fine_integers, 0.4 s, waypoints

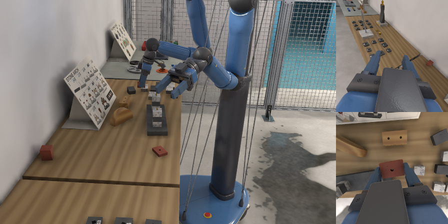R 329 -259 149, 24 -11 -97, -39 -92 1, 64. L 510 391 366, 86 35 -37, 38 -93 0, 62. Base. Camera 1006 1338 796, -42 -80 -43, -89 46 3
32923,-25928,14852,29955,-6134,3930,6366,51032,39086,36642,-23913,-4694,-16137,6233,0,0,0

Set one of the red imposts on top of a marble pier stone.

31765,-18101,15436,30029,-6162,3904,5536,51067,39057,36638,-23919,-4688,-16135,6233,-16,-9,4
